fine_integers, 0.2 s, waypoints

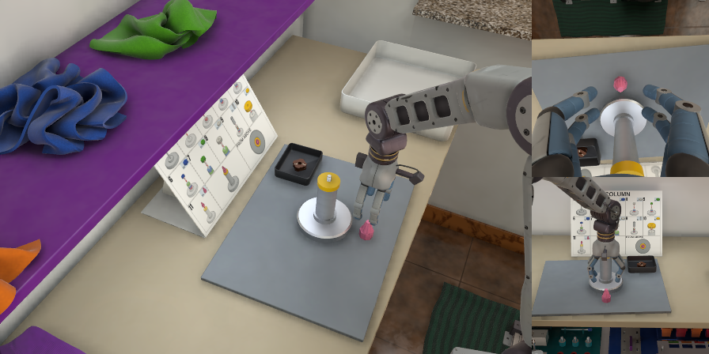R 586 -381 960, 0 1 -100, 28 96 1, 64, tips 18 -40 146, 18 40 147, -18 40 146, -18 -40 146. Base. Camera 669 422 1821, 14 -69 -71, -98 -19 -1
58556,-38055,96032,-4381,-31078,-153,6397,1794,-3987,14616,1842,4010,14677,-1842,4039,14628,-1842,-4022,14638,0,0,0

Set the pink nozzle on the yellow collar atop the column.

58380,-37961,93132,-4147,-31110,-137,6442,1786,-3944,14613,1842,4043,14680,-1842,4073,14631,-1842,-4057,14640,4,9,-1
